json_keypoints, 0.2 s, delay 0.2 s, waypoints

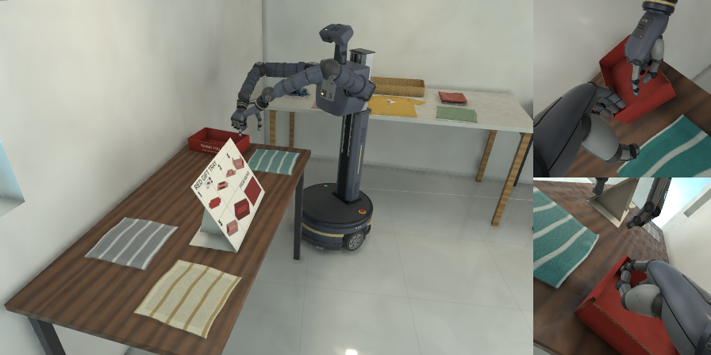R 622 -132 871, 14 15 -98, 67 71 21, 0, tips 33 78 94, 29 110 122, 5 40 64, -10 38 58, -22 37 55. L 624 9 953, 0 0 -100, -58 82 0, 62, tips 15 -8 124, 21 -85 125, 4 -85 125, -12 -86 122, -28 -88 109. Base. Camera 1477 1629 1703, -43 -75 -50, -86 51 -1
{"right": {"points": [604.6, -150.2, 988.1, 615.2, -138.9, 868.7, 628.7, -124.8, 872.9], "thumb": [33.0, 78.2, 94.0], "index": [28.6, 109.9, 121.8], "middle": [5.4, 39.9, 63.7], "ring": [-10.0, 38.0, 58.5], "little": [-22.1, 37.4, 54.6]}, "left": {"points": [623.8, 9.0, 1073.4, 600.1, 42.4, 953.3, 647.6, -24.5, 953.4], "thumb": [14.9, -8.3, 124.1], "index": [21.3, -85.4, 125.1], "middle": [3.7, -85.3, 125.1], "ring": [-12.5, -85.7, 121.7], "little": [-27.6, -87.7, 109.1]}, "base": [0.0, 0.0, 0.000]}

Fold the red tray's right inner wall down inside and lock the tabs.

{"right": {"points": [601.5, -142.9, 980.9, 612.1, -131.6, 861.5, 625.6, -117.5, 865.7], "thumb": [33.0, 78.1, 93.9], "middle": [5.4, 40.0, 64.4], "ring": [-10.1, 38.1, 58.3], "little": [-21.4, 37.3, 55.2]}, "left": {"points": [622.6, 10.3, 1073.8, 599.7, 42.3, 953.3, 647.2, -24.1, 954.3], "thumb": [15.0, -8.1, 124.1], "index": [21.3, -85.6, 125.1], "middle": [3.8, -84.8, 125.1], "ring": [-12.4, -85.2, 121.7]}}
